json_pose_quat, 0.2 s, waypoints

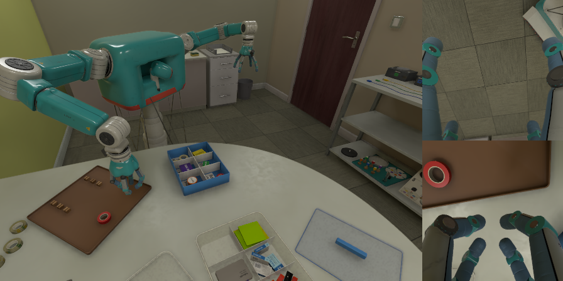R 429 -474 113, 0 0 -100, 72 70 0, 27, tips 0 -20 123, 20 0 123, 0 20 123, -20 0 123. L 363 455 276, 0 0 -100, 0 -100 0, 126, tips 0 73 123, 73 0 123, 0 -73 123, -73 0 123. Base. Camera 937 -741 645, -47 68 -56, 82 57 0
{"right": {"position": [0.429, -0.474, 0.113], "rotation": [0.001, -0.390, -0.921, -0.001], "gripper": 0.027, "thumb": [0.000, -0.020, 0.123], "index": [0.020, 0.000, 0.123], "middle": [0.000, 0.020, 0.123], "ring": [-0.020, 0.000, 0.123]}, "left": {"position": [0.363, 0.455, 0.276], "rotation": [0.001, -1.000, -0.001, 0.000], "gripper": 0.126, "thumb": [0.000, 0.073, 0.123], "index": [0.073, 0.000, 0.123], "middle": [0.000, -0.073, 0.123], "ring": [-0.073, 0.000, 0.123]}, "base": [0.000, 0.000, 0.000]}

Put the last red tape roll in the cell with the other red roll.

{"right": {"position": [0.403, -0.524, 0.103], "rotation": [0.000, -0.348, -0.938, 0.001], "ring": [-0.020, 0.000, 0.124]}, "left": {"position": [0.363, 0.455, 0.275]}}
